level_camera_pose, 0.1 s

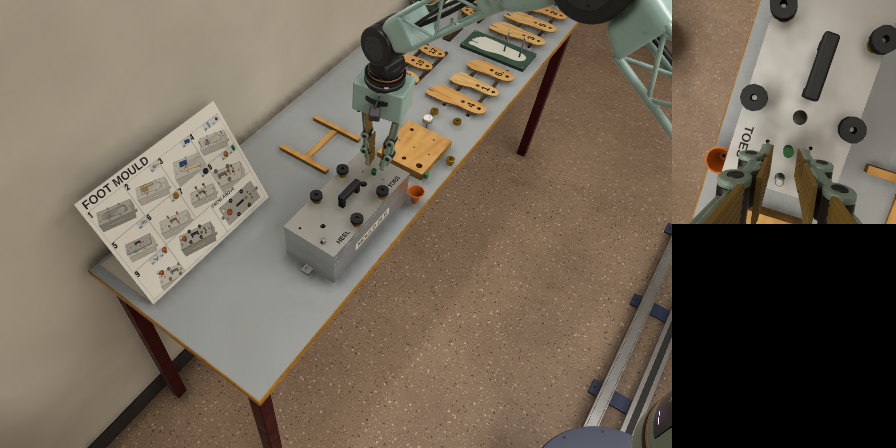R 109 1015 1014, 0 100 1, -90 -1 44, 27. Base. Camera 1187, 0 79 62, 100 -1 0
R527754503500600501410499544027 B500500500

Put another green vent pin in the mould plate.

R537747510500600500409500542027
